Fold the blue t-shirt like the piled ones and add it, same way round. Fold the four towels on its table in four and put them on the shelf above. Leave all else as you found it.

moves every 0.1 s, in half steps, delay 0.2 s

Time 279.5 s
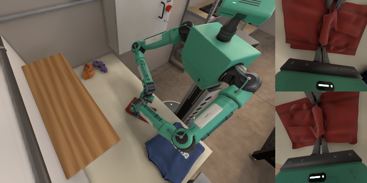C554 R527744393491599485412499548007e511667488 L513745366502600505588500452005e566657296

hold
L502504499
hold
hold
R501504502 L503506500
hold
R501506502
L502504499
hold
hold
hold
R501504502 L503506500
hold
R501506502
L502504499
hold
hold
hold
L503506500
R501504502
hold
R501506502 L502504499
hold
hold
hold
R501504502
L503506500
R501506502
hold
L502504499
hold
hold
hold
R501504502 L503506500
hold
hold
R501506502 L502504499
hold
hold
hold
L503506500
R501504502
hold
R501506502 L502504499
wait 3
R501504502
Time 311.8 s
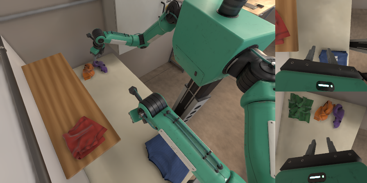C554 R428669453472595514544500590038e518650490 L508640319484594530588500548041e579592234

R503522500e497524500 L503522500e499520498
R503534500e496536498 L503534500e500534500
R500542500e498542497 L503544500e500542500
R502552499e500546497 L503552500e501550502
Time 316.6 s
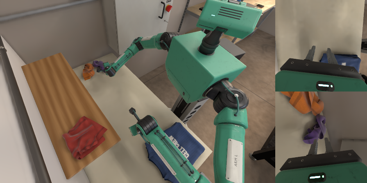C554 R428724490456544578480410539025e514671512 L509682319484594530588500548041e579634233

R502498499
hold
R501498502498500501495
R500498510
R497498520500500500500
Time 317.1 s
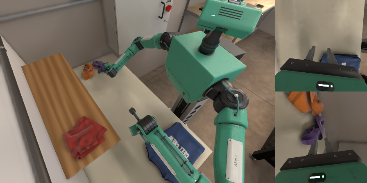C554 R428724491454542578479409536025e514670512 L509682319484594530588500548041e579634233

R495498524
R492500523
R491504521
R492506520
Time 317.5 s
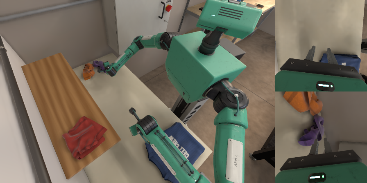C554 R427724494454542578479409536020e515669513 L509682319484594530588500548041e579634233

R492506520
R493508517
R492510516
R492512513
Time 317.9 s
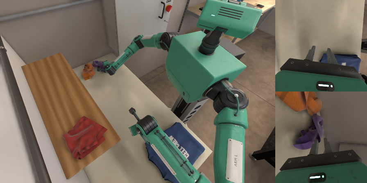C554 R424726499454542578479409536020e515668514 L509682319484594530588500548041e579634233

R496506508
R500500503
hold
hold
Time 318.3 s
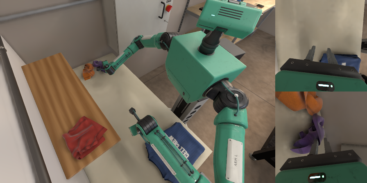C554 R423728502454542578479409537020e515669513 L508682319484594530588500548041e579634233

R502498499500500500494
hold
hold
hold
R503496500500500500495
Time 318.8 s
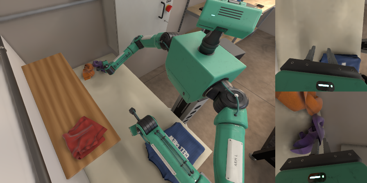C554 R423728502454542578479409537014e515669513 L509682319484594530588500548041e579634233

hold
hold
hold
hold
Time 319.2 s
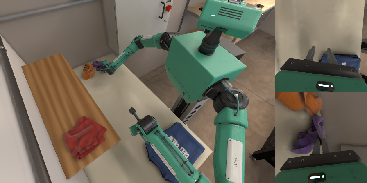C554 R423728502454542578479409537009e515668513 L509682319484594530588500548041e579634233

R502498499500500500492
hold
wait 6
R509460481498500501500e493482507
R513424463496500498500
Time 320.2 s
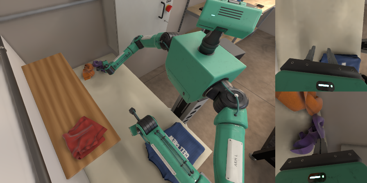C554 R423728502454542578478409537002e515669513 L509682319484594530588500548041e579634233

R512408452495500496500
R511410447496500498500
R507412445490498500500
R504416440486494501500
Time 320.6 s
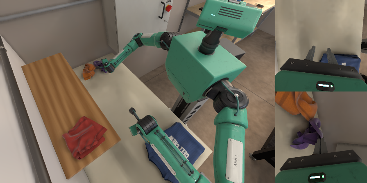C554 R425714494454546576477411539002e512663516 L509682319484594530588500548041e579634233

R499422434481492501500
R495426432478490504500
R492428427478490504500
R489430424478490504500
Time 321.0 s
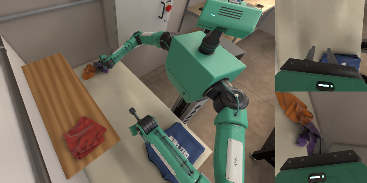C554 R425697480451554568475416548002e510660515 L509682319484594530588500548041e579634233

R490432421475490503500
R493434421475488503500
R499438424474484502500e471504474
R507440428474482499500
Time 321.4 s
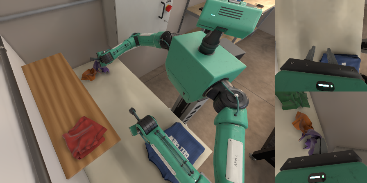C554 R423682464445564554473425560002e504663510 L508682319484594530588500548041e579634233

R510446436476478498500
R512454442478476494500
R512458445479474491500
R512458445477472492500
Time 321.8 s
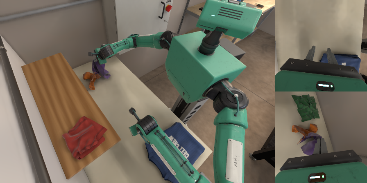C554 R424671449440572533462437568002e500663506 L509682319484594530588500548041e579634233

R513462446477472492500
R514462448479472491500
R514464448479472491500
R517466448479474491500
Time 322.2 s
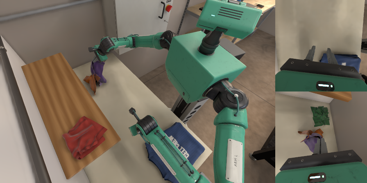C554 R426662437441580508444452568002e498663504 L509682319484594530588500548041e579634233

R520466449477474492500
R521468450477472492500
R524468451479472491500
R528470450479472491500
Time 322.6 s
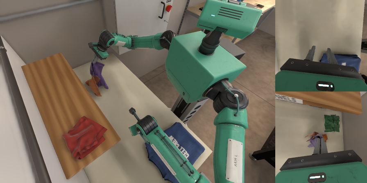C554 R429655426447583484429466562002e496664501 L509682319484594530588500548041e579634233

R531472451479474491500
R534472451479474491500
R538472450480472492500
R543472450478470494500e492520469
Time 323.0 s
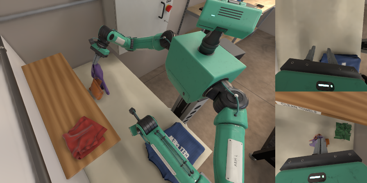C554 R435650415458582461416481550002e493667496 L509682319484594530588500548041e579634233

R546474447481468494500e490520465
R546474447482468496500e489518464
R549474445482468496500e487518462
R552476443482470496500e488520459
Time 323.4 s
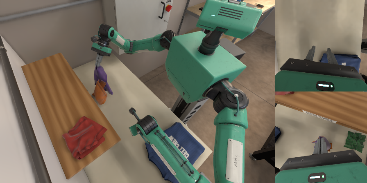C554 R444644404473577442406491532002e491670490 L509682319484594530588500548041e579634233

R555478443482470496500e488520457
R556478445482468496500e490522455
R559480442482468496500e492522451
R556482447484472495500e493520453
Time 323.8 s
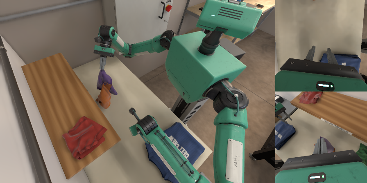C554 R455639392490569428401497510002e489675481 L509682319484594530588500548041e579634233

R537488469490482497500
R515494489
hold
R502498503
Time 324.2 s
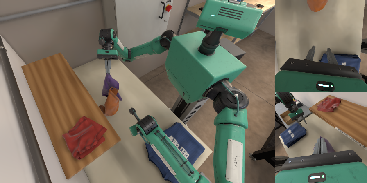C554 R464637383505562422400499494002e488677475 L509682319484594530588500548041e579634233

hold
hold
hold
hold
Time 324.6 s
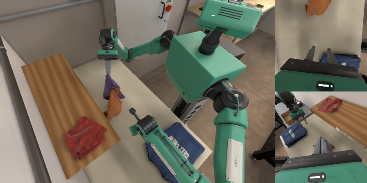C554 R464637383505562422400499494002e488677475 L509682319484594530588500548041e579634233

hold
hold
hold
hold
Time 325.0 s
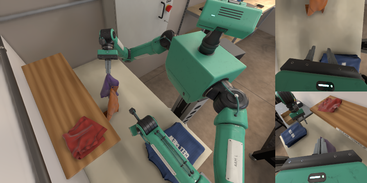C554 R464637383505562422400499494002e488677475 L509682319484594530588500548041e579634233

hold
hold
hold
hold
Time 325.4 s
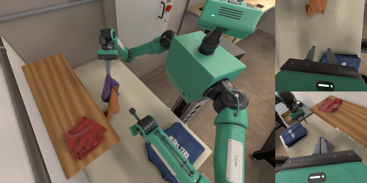C554 R464637383505562422400499494002e488677475 L509682319484594530588500548041e579634233

hold
hold
hold
hold
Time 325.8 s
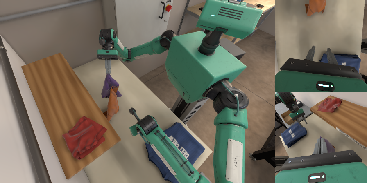C554 R464637383505562422400499494002e488677475 L509682319484594530588500548041e579634233

hold
hold
hold
hold
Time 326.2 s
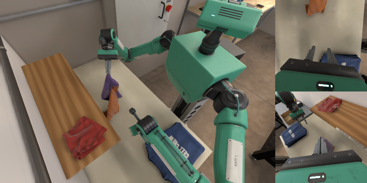C554 R464637383505562422400499494002e488677475 L509682319484594530588500548041e579634233

hold
hold
hold
hold
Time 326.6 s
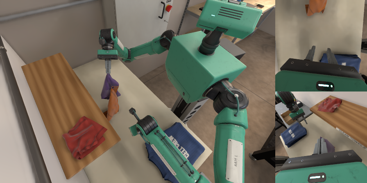C554 R464637383505562422400499494002e488677475 L509682319484594530588500548041e579634233

hold
hold
hold
hold
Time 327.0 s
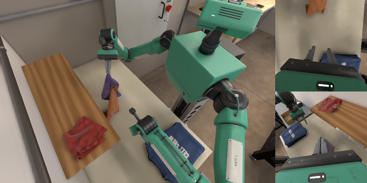C554 R464637383505562422400499494002e488677475 L509682319484594530588500548041e579634233

hold
hold
hold
hold
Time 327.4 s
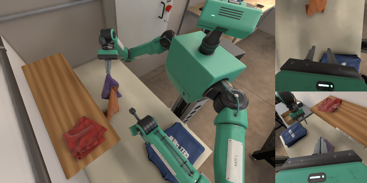C554 R464637383505562422400499494002e488677475 L509682319484594530588500548041e579634233

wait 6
R500500500
R499500498 L499498498 B499500500
R498498497 L498498497 B497499499
R499496496 L496498495 B496499499
R498498497 L496498495 B496499499
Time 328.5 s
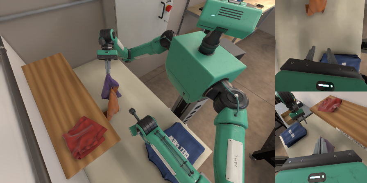C554 R463637383505562422400499494002e489677475 L508682319484594530588500548041e580634234

R494498492 L495498494 B495499499
R492498489499498498500 L493500490 B494499499
R492498489 L492498489 B493498499
R490498490 L492498489 B492498499
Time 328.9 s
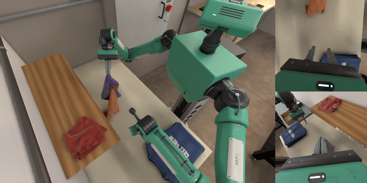C554 R464637383505562422400500493002e490677475 L508682319484594530588500548041e581634235

R489498488 L490498490 B491498498
R488498487 L489498488500498500500 B490498498
R487498485 L488498487 B490497498
R484498485498498501500 L486498483 B489497498
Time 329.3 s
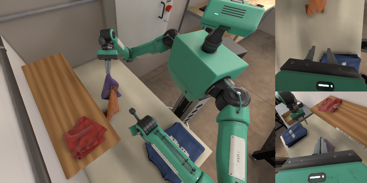C554 R464637383505562422400500494002e491676475 L509682319484594530588500548041e583633237

R483498483 L484498485 B488497498
R482498481 L483498483 B487497497
R483496480 L484498482501498502500 B487497497
R480498480 L483498480 B486497497
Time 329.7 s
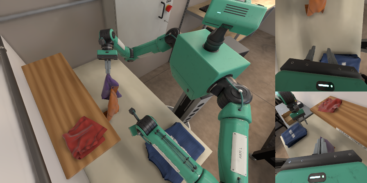C554 R464637383505561421400500493002e493675476 L508682319484594530588499548041e586633240

R481498477501498502500 L482498478 B486497498
R479498478 L482498478 B486497497
R478498476 L479498478500498500500 B485497497
R477498475 L479498478 B484496497
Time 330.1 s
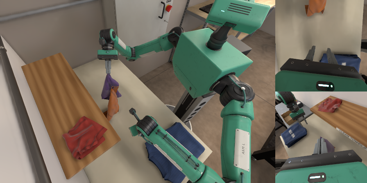C554 R464637383505562422400499493002e496674476 L509682319484594531588500548041e590633243

R478496476 L480498480498498501500 B484496497
R476498478500498500500 L479498478 B483496497
R475500476 L478498476 B483496497
R476498473 L477498475500498500500 B483496497
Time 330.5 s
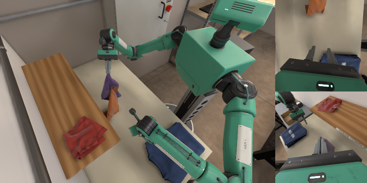C554 R464637383505562422400500494002e501671476 L509682319484594530588500548041e594633249

R476498473e488492467 L478498476 B483496496
R474498474498498501500 L478498476 B483496496
R475496476 L478498476500498500500e488492504 B483496497
R475498476 L478498476 B483496497
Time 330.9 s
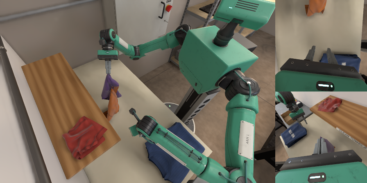C554 R464637383505562421400499494002e505669476 L509682319484594531588499548041e597633254

R476498473500500500500 L478496476 B483496497
R477498475500498500500 L478498476498498501500 B483496496
R475496476 L478498476 B483496496
R475498476 L479498478 B483496497
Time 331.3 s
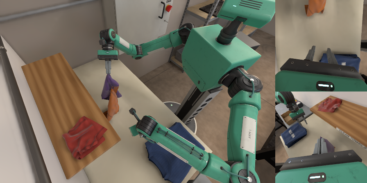C554 R464637383505562421400500493002e509666476 L509682319484594530588500548041e600632259

R477498475 L479498478 B484496497
R478496476 L479498478500498500500 B484496497
R476498478500498500500 L479498478 B484497497
R479498478 L480498480 B485497497
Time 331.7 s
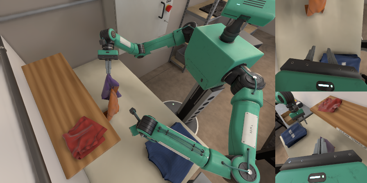C554 R464637383504562421400500494002e514663476 L509682319484594530588500548041e603632264

R479498478 L483498480 B486497497
R480498480 L482498481500498500500 B486496497
R480498482 L482498481 B486497497
R481498484498498501500 L484496485 B487497498
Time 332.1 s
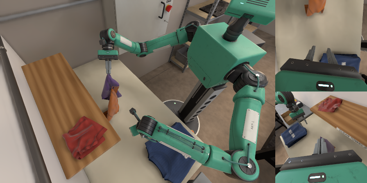C554 R464637383505562422400500494002e518660475 L509683319484594531588499548041e605632269

R483496483 L486496483 B488497498
R484496482 L486498483498498501500 B489497498
R484500485 L485500486 B489498498
R488498487 L488498487 B490498498
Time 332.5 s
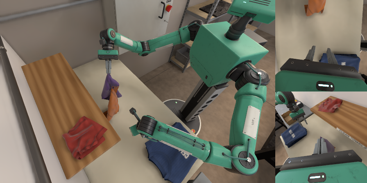C554 R464637383505561421400499494002e521657475 L509682319484594530588499548041e607632273

R491496487 L491496487 B490498498
R489496488500498500500 L490496490 B491498498
R490498490 L490498493 B492498498
R490498493 L493498493500498500500 B494498499
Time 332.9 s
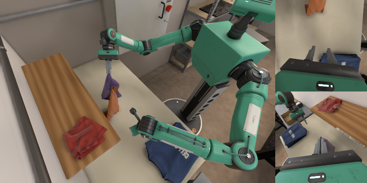C554 R465637383505562421400500494002e524655475 L509682319484594530588500548041e608632276

R491500494 L494498495 B495498499
R495498494 L494498495 B495499499
R498498497 L496498495 B496499499
R499496498 L500496497 B497499500
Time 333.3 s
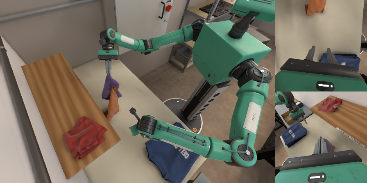C554 R464637384505562421400500494002e526652474 L509683319484594530588500548041e608632279

L499496498
R500498500 Le491494504
hold
hold
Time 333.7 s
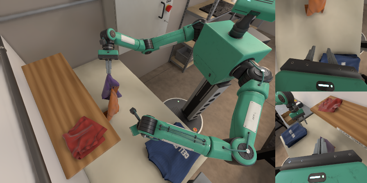C554 R465637384505561421400500494002e527652474 L509682319484594530588500548041e609632280

hold
L504498502
hold
hold
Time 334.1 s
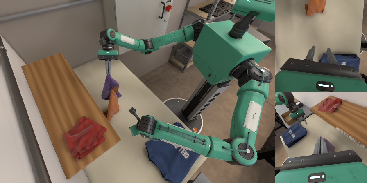C554 R464637383505562421400500494002e527652474 L509682319484594530588500548041e609631280

hold
hold
hold
hold
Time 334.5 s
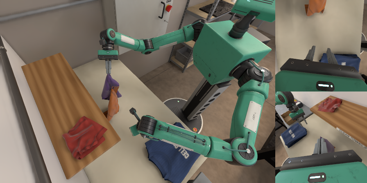C554 R464637383505562421400500494002e527652474 L509682319484594530588500548041e609631280

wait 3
L492494520510498507500
L482492540522494514500
L480494547526492516500
L477494551526494516500
L476496552526494516500
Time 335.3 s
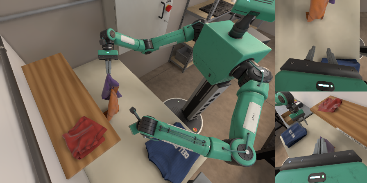C554 R464637383505562421400500494002e527652474 L506682325476588541586500551041e610635280

L474498556526494516500
L473498559524494517500e491530514
L473496562524496517500
L470498564524498517500
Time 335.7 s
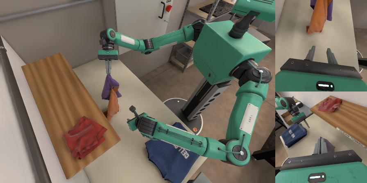C554 R464637383505562421400500494002e527652474 L500682337464576555584500555041e610642282

L468504565526500516500
L466504569524500517500
L470504564523500515500
L482500540514500509500
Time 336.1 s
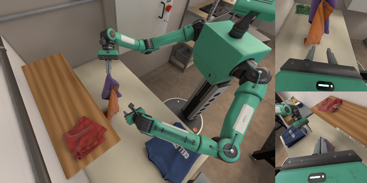C554 R464637383505562421400500494002e527652474 L492682350456560567583500555041e606651287

L496498515
hold
hold
hold
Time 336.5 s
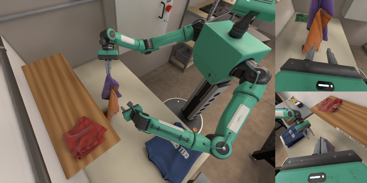C554 R464637383505561421400500494002e527652474 L490683355453553570583500555041e605655290

hold
L502498503
L501498504
hold
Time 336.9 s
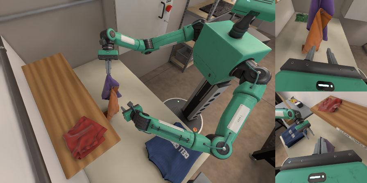C554 R464637383505562421400500494002e527652474 L490683355453553570583500555041e605655290

hold
hold
hold
L498490511500486500500e501488494
L495482521500472500497
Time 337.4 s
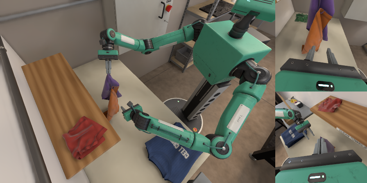C554 R464637383505562421400500494002e527652474 L490683356453553570583500555041e605655290

L494478526500466503500
L494478526501466502500
L494478526500466500500
L493478525500466500500
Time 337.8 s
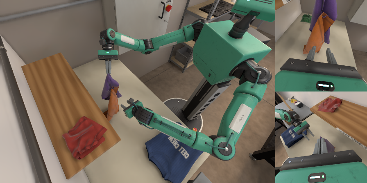C554 R464637383505562421400500494002e527652474 L488680359442553562573500568038e606651288

L494478526500466500500
L494480526500466500497
L493478525501466502500
L493478525501466502500
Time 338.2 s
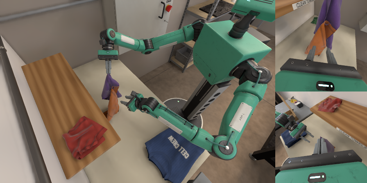C554 R464637383505562421400500494002e527652474 L486675365427553543552500586038e603649289

L493478525501466502500e471526538
L492480523500468500500
L496488515500480500500
L501494504500492500497
